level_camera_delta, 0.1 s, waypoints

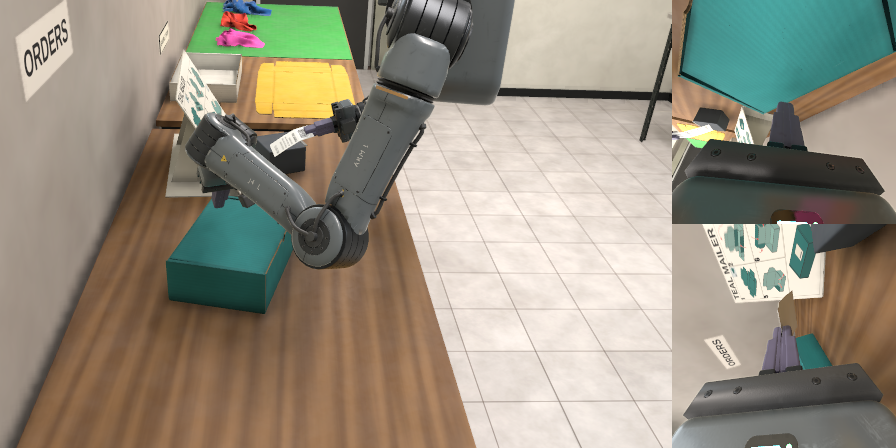R -33 696 1715, -94 26 -23, 25 97 7, 0. L -208 688 1303, -22 85 48, -91 0 -42, 0. Base. Camera 863, 2 49 87, 100 -5 0

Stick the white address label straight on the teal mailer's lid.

R478501405500511500499 L500500500500500500500 B500500500
